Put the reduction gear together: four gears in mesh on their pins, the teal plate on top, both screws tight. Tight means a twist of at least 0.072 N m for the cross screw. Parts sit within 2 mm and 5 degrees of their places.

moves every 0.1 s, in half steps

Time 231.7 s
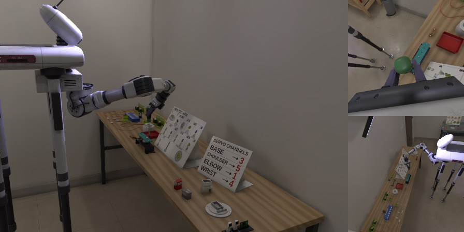C514 R462612698446581521536501593033e465551601

B501489500
B501487500
B501485500
B502483500
B502480499
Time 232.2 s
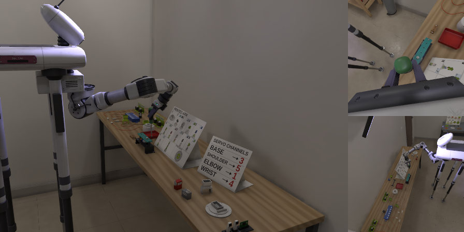C514 R466612691446581521536501593033e469551595

B502478499
B502476500
B502475500
B503473500
B503471500
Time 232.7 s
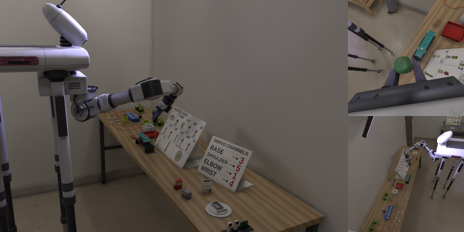C514 R474612678446581521537501593033e476551583

B503469500
B503468499
B503466499
B503465499
B503463500
